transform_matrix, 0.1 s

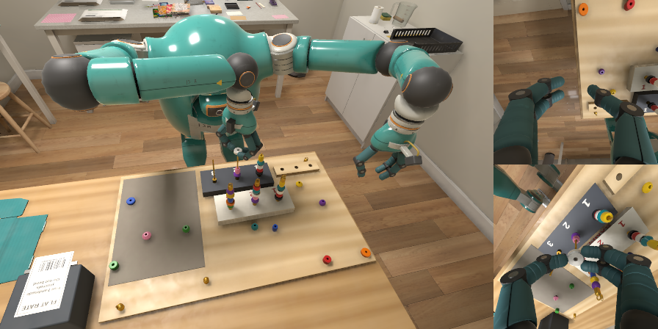R 374 22 145, 0 0 -100, 71 71 0, 16, tips 0 -19 130, 12 15 130, -12 14 131. L 534 331 171, 0 1 -100, -17 -99 -1, 34, tips 0 26 145, 12 -25 147, -12 -25 146. Base. Camera 840 -95 622, -65 20 -74, 24 97 5
right matrix: -0.708 0.707 0.001 0.374 0.707 0.708 -0.004 0.022 -0.004 -0.002 -1.000 0.145; gripper: 0.016; thumb: 0.000 -0.019 0.130; index: 0.012 0.015 0.130; middle: -0.012 0.014 0.131
left matrix: 0.985 -0.171 0.000 0.534 -0.171 -0.985 0.013 0.331 -0.002 -0.013 -1.000 0.171; gripper: 0.034; thumb: 0.000 0.026 0.145; index: 0.012 -0.025 0.147; middle: -0.012 -0.025 0.146
base: 0.000 0.000 0.000

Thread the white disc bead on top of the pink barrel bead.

right matrix: -0.708 0.707 0.002 0.374 0.707 0.708 -0.003 0.022 -0.003 -0.001 -1.000 0.133; gripper: 0.014; thumb: 0.000 -0.018 0.129; middle: -0.012 0.013 0.130
left gripper: 0.035; thumb: 0.000 0.027 0.145; middle: -0.012 -0.024 0.146
